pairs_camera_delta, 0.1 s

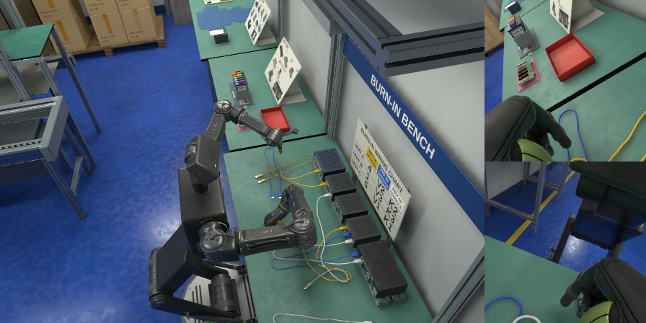R 146 334 1650, 13 90 41, -99 16 -5, 19, tips 15 23 124, 15 71 125, 7 44 74, -10 40 66, -22 39 60. L 193 -65 1930, 24 66 71, 18 69 -70, 11, tips 15 -28 125, 15 -66 125, 6 -43 74, -10 -40 66, -21 -39 60. Base. Camera 1498, -8 -71 -70

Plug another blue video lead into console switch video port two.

R: position x=-22 y=-23 z=+24 rotation rx=+2.9 ry=+13.2 rz=+13.1 grip=-1 thumb thumb_x=+0 thumb_y=+0 thumb_z=+0 index index_x=+0 index_y=+0 index_z=+0 middle middle_x=+0 middle_y=+0 middle_z=-1 little little_x=+0 little_y=+0 little_z=+0 | L: position x=+0 y=+0 z=+0 grip=-1 thumb thumb_x=+0 thumb_y=+0 thumb_z=+0 index index_x=+0 index_y=+0 index_z=+0 middle middle_x=+0 middle_y=+0 middle_z=+0 ring ring_x=+0 ring_y=+0 ring_z=-1 little little_x=+0 little_y=+0 little_z=+0 | base forward=+0 left=+0 turn_left=+0.0
